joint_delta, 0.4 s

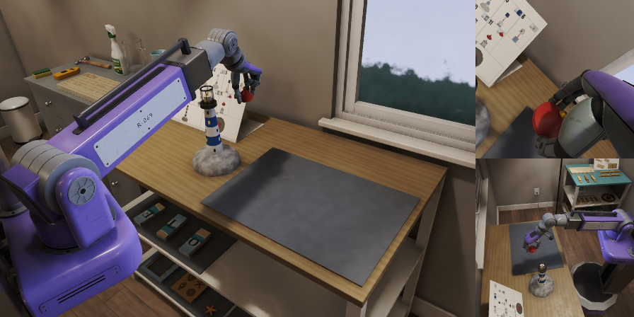R joints -17 102 62 3 -65 -6, 656 213 1085, 0 -1 -100, 92 38 0, 47, tips 15 15 122, 24 77 123, 6 77 123, -8 28 65, -17 31 57. Torso joints 676. Camera 23 -703 1565, 45 71 -54, 81 -58 -9

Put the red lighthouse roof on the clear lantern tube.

R414552493447447591485t501515497i499491499m500491498r500500498l501500501
